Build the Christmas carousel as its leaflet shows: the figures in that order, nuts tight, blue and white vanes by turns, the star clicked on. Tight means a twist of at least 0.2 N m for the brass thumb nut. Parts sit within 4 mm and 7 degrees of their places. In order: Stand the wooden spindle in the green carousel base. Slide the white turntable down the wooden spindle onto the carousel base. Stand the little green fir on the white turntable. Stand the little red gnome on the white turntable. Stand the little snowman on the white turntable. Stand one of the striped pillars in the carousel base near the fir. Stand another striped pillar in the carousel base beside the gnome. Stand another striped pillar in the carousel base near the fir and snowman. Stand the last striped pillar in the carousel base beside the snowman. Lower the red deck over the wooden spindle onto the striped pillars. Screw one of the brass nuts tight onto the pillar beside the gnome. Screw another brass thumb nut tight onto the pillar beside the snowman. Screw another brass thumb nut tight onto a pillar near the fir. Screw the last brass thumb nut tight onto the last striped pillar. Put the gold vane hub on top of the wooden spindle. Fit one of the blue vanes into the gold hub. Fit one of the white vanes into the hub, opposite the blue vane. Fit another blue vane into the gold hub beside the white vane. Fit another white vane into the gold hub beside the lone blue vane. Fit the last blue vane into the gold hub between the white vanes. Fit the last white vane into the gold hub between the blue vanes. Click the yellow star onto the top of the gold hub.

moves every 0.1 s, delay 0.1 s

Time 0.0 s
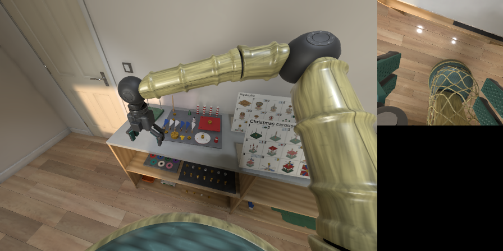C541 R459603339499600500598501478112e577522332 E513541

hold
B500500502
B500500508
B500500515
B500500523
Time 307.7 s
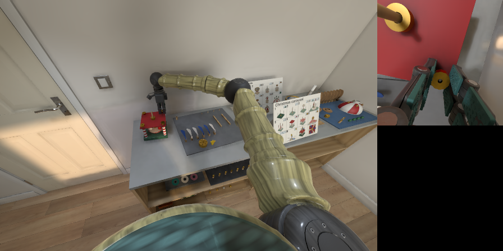C542 R454637436499600499488501599023e559570378 E479542

R500497500500517500500
R500497500500517500500
R500497500500511500500
R500497501500506500500
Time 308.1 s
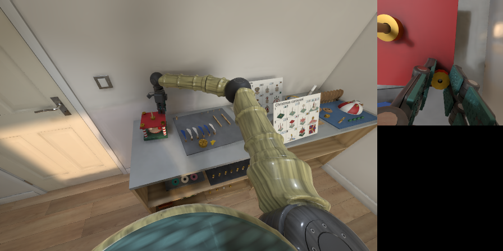C542 R454637436498600499509501600023e559569378 E479542

hold
hold
R500497501500501500513
hold
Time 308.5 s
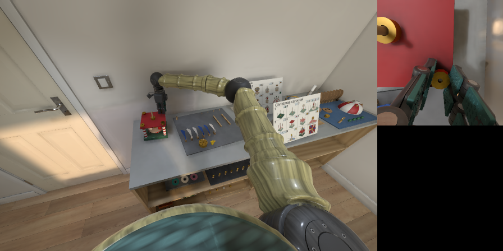C542 R454637436498600499512501599023e560569378 E479542

hold
R499499498
hold
R499500499
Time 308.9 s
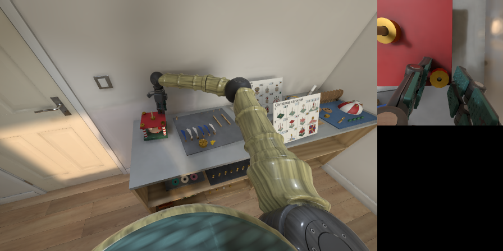C542 R454636436498600499513501599036e559569378 E479542

R501491499500499500500
R503479498500496500500
R511475492500487500500e513491499
R522483484500475500500e529494497
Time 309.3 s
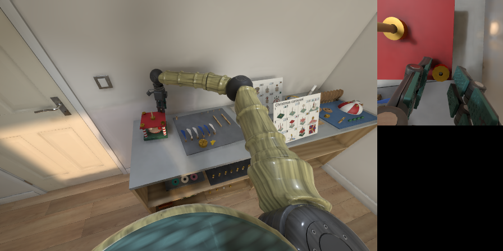C542 R455630435498600499507501600036e560567378 E479542

R530493480500467500540e537498496
R532499478500464500500e539503495
R531504477500463500500
R531506477499463500500
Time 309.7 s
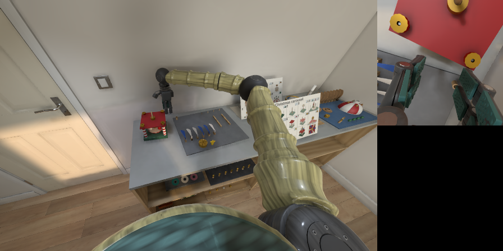C542 R468628426499600500459500591067e575566376 E479542

R532506477499463500500
R532507477499463500500
R532508477499464499500
R531508477500464499500e534508489
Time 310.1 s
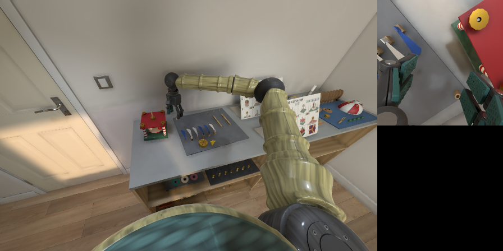C542 R482631417499600500417499555076e591567372 E479542

R531507477500463500500
R532508477499463500500
R532508477499464500500
R531508477499464499500
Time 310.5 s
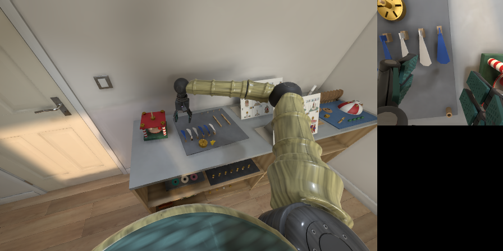C542 R497635405499600500400499495076e611570365 E479542

R531507477499464499500e531507484
R531507477499464500500e532508482
R531508477499464500500e531505481
R531508478499464500500e530504480
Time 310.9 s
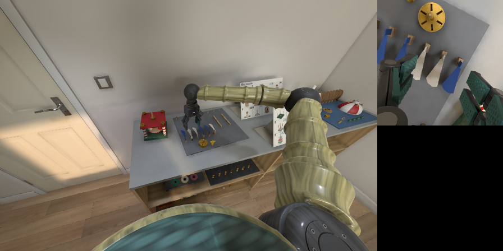C542 R509638397500600501414500449076e621572359 E479542

R530509478499465500500e530506479
R529512479499466499500e527507480
R526515481500470499500
R520517485500476500500
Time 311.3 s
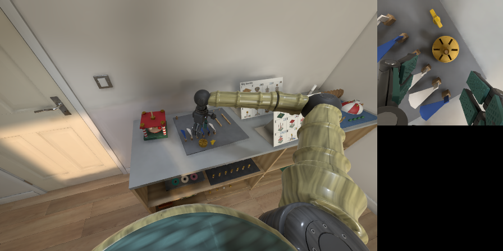C542 R523642387500600501451501413076e634573350 E479542

R513516490499484500500
R506513494499492500500
R502509498500497500500
hold
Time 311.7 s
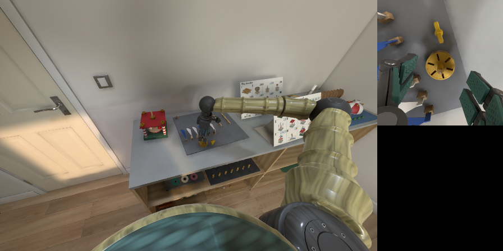C542 R528648383500600500471500404076e641575345 E479542

hold
hold
R499512500
R498523499499500499500
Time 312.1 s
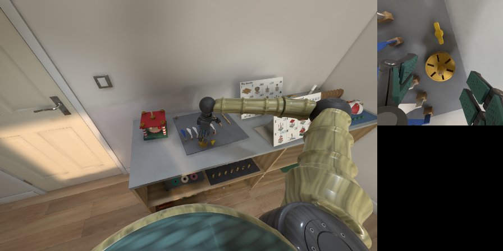C542 R528651384500600501471501404076e640576345 E479542

R499528499
R499527500
R500522499
R500515499
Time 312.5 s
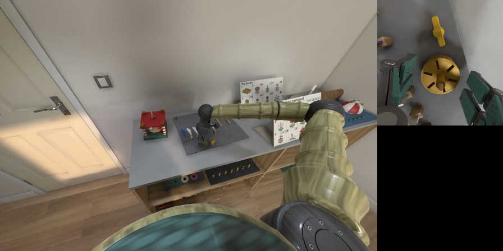C542 R527661384501600499471500404076e639579347 E479542

R500507500
hold
hold
R499499499500500501477
hold
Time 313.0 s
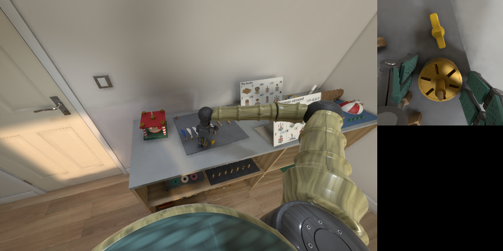C542 R528664384501600500471500404076e638580347 E479542

R500500500
hold
hold
hold
R500500500500500499496
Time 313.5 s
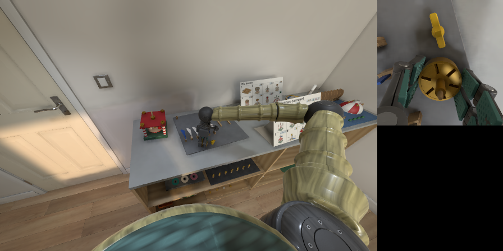C542 R527664384500600500471500404056e639580347 E479542

hold
R499499500500500500500
hold
R497490501
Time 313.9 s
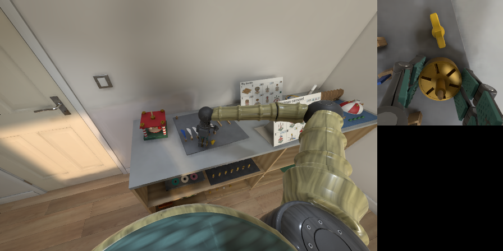C542 R527664384500600500471500404056e638580347 E479542

R492475502e497494503
R483464506e491491508
R472462510e479490517
R463464514500501499500
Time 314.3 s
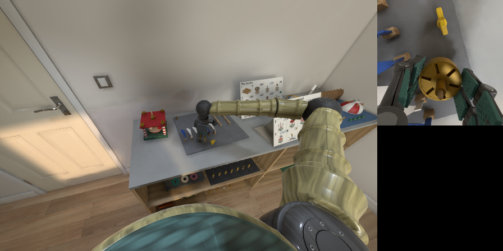C542 R522653386500600500471500404056e636577349 E479542

R458468516
R456472517
R454474517
R453476518501501501500
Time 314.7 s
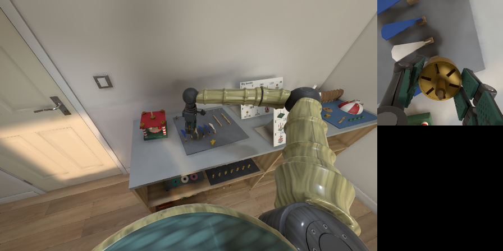C542 R504639393501600500470500405056e621572360 E479542

R453477518e458491520
R453477518500501500500e456493519
R453477517500501500500
R453477518501501500500
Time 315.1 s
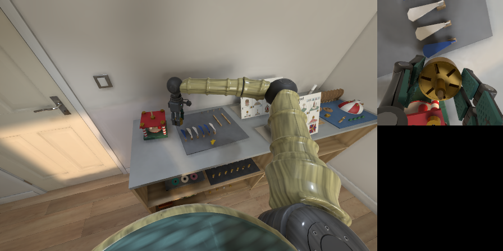C542 R483629401500600499468499405056e602567369 E479542

R453478518
R453478518
R454479517501501501500
R459482515
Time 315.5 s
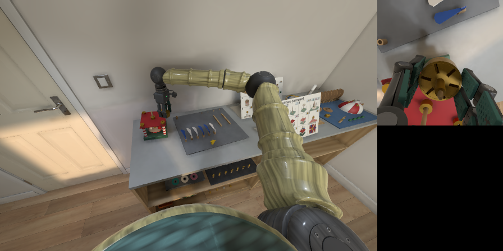C542 R463619409501600499468499405056e580561375 E479542

R465487513e463498505
R474493510
R485501506
R493503503
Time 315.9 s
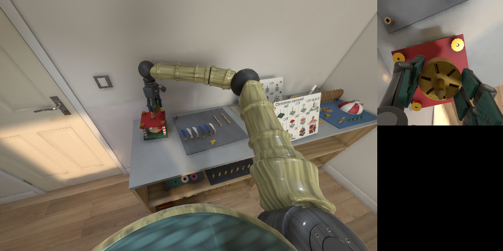C542 R449615414500600499467500406056e564560377 E479542

hold
hold
hold
hold
R493501502500501499500
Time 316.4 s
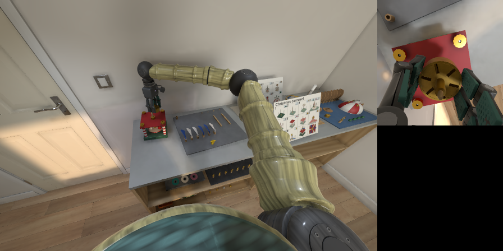C542 R448615414500600500467500406056e562560377 E479542

R486502504
R483503505
R485503504500500500500
R490503503
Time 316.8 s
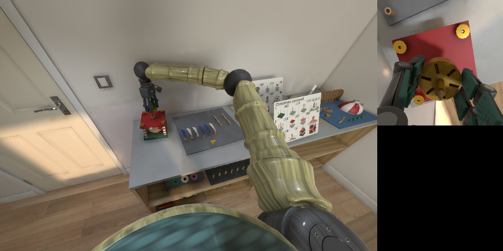C542 R443616416501600499466500406056e557560377 E479542

R495505501500500500500
R498505500
R499504500
R500504500
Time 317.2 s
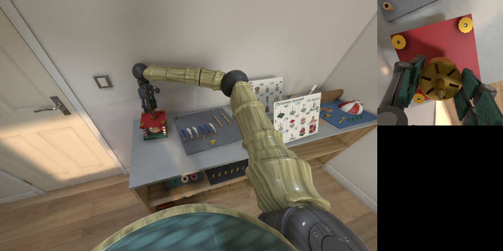C542 R441619417501600499466500406056e553561377 E479542

R500504499
hold
R500500500
hold
hold
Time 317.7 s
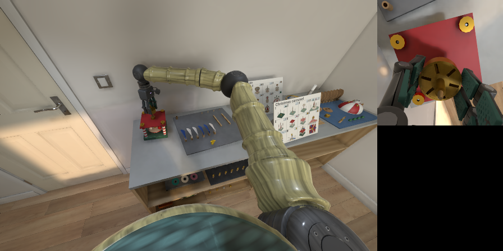C542 R441620417501600499466500406056e553562378 E479542

R500504499
R500508499
R500508500
R500506500
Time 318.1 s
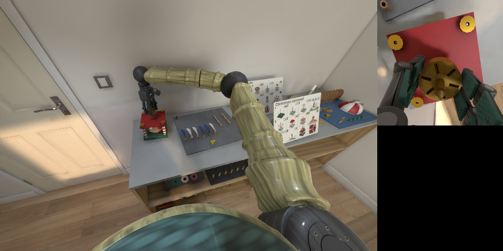C542 R441622417501600499466500406056e553563378 E479542

hold
hold
hold
R499501500500500500512
hold
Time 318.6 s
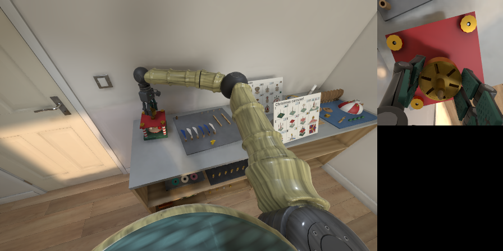C542 R441623417501600499466500406056e554563378 E479542

hold
hold
hold
hold
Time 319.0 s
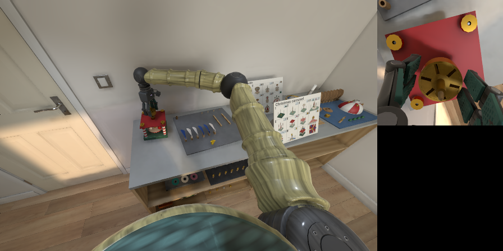C542 R440623417501600499466500406068e553563378 E479542

R500496500
R500483500
R502470499500498500500
R509461495499489498500
R518460492499480497460e510484498
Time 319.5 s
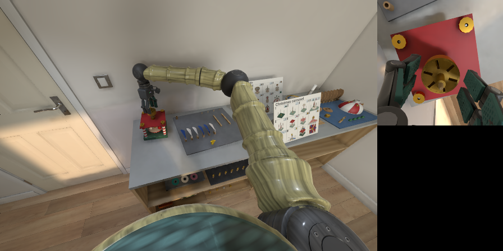C542 R441617416501600499467500406068e554560377 E479542

R526476489499471496460
R531496488499465495460
R534511487500462494466
R533518486501462494500
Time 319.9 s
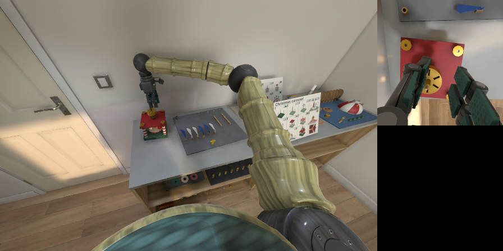C542 R451606412507600501508500400030e562555376 E479542

R533521486501462494500e529509498
R533522487502462494500
R533523487503463495500
R533522487504463496500
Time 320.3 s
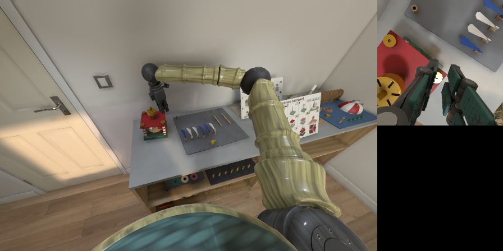C542 R466615406512599510561500421018e576558375 E479542

R533522486504462497500e541511491
R532522486504462497500
R532525487505462498500
R532527487505463499500
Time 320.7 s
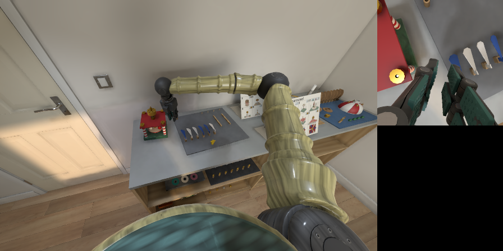C542 R480625401508597524595500467018e595562371 E479542

R530531487505466500500e550518480
R526533488504470501500e544520480
R518533492503478500500e532518485
R511530495502486500500e518515491
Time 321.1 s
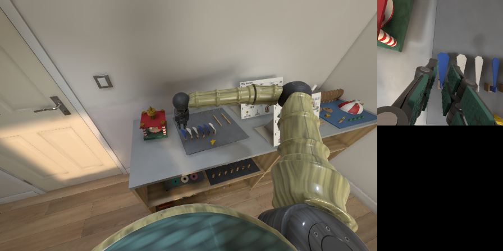C542 R493638395493594532598500519018e615568363 E479542

R504524496500493500500e509511496
R501515499e503507499
R501508500
hold
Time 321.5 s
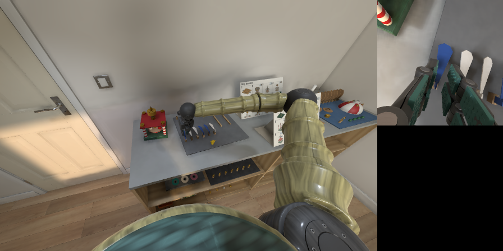C542 R496649394489594533595500532018e620574360 E479542

hold
hold
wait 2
R499500500
hold
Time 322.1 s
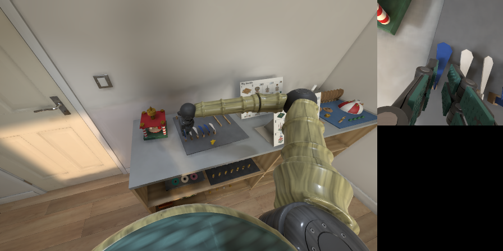C542 R497649394489594532595500532018e620574360 E479542

hold
hold
R500507499
R499513499
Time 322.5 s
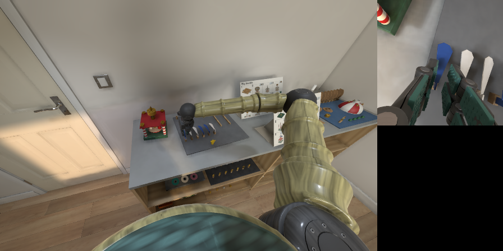C542 R496650394489594533595500532018e620574360 E479542

R499513500500499500500
R500509500
R500504499
hold
